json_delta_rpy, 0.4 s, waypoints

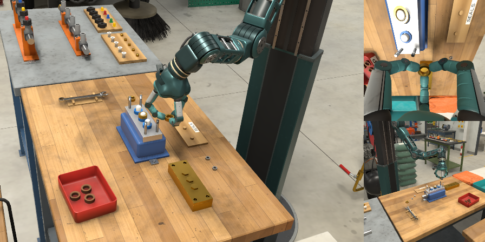R 569 -76 137, 0 1 -100, -47 88 1, 21, tips 0 -19 136, 17 10 136, -15 9 136. Base. Camera 1417 469 807, -72 -43 -55, -56 82 9

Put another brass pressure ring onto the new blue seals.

{"arm": {"position": {"x": 8.8, "y": -66.5, "z": -5.0}, "rotation": {"roll": -0.2, "pitch": 0.1, "yaw": -0.6}, "grip": 0.04, "thumb": {"thumb_x": 0.0, "thumb_y": 5.9, "thumb_z": -3.2}, "index": {"index_x": -8.0, "index_y": -8.0, "index_z": -6.0}, "middle": {"middle_x": 6.0, "middle_y": -5.0, "middle_z": -4.0}}, "base": {"forward": 0.3, "left": 0.0, "turn_left": 0.1}}
